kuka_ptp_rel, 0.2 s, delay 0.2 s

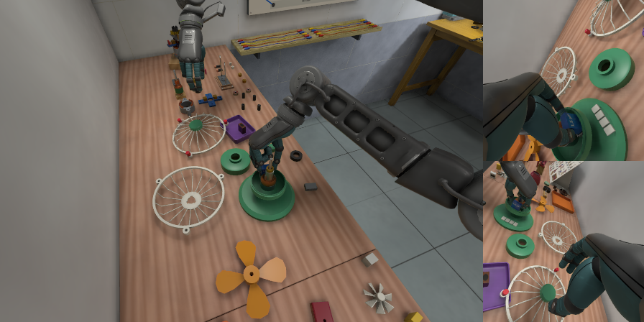R joints 40 73 -60 99 105 -49 -55, 480 -338 199, 0 0 -100, 43 90 0, 54, tips 15 12 125, 24 82 125, 6 81 125, -10 40 66. L joints 24 11 -73 100 -12 -93 51, 388 -30 101, 2 33 -94, -97 23 6, 13, tips 15 -26 124, 16 -64 125, 7 -45 62, -10 -42 56. Torso joints 485. Base. Camera 568 296 560, -21 -61 -76, -94 34 -1

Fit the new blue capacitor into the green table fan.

L: PTP_REL {A1 0.09, A2 -0.18, A3 0.55, A4 -0.26, A5 0.51, A6 -0.14, A7 -0.09}
L: GRIP(0.0)
